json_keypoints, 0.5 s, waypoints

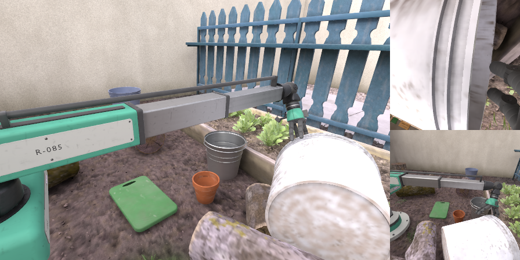R 1096 -58 445, -16 -54 -83, 89 29 -36, 126, tips 18 -99 131, 18 49 147, -18 49 146, -18 -103 128. Camera 222 -512 849, 51 77 -38, 84 -55 1
{"arm": {"points": [1115.9, 6.4, 544.4, 1031.6, -79.5, 471.8, 1161.1, -37.4, 418.8], "thumb": [18.3, -98.9, 130.6], "index": [18.4, 48.7, 146.6], "middle": [-18.4, 49.0, 146.4], "ring": [-18.4, -103.2, 128.4]}}

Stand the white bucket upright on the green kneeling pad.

{"arm": {"points": [1116.3, 7.3, 535.8, 1031.9, -79.2, 464.2, 1161.2, -37.5, 410.4], "thumb": [18.3, -98.2, 131.1], "index": [18.4, 49.0, 146.5], "middle": [-18.4, 49.6, 146.5], "ring": [-18.4, -103.1, 128.4]}}
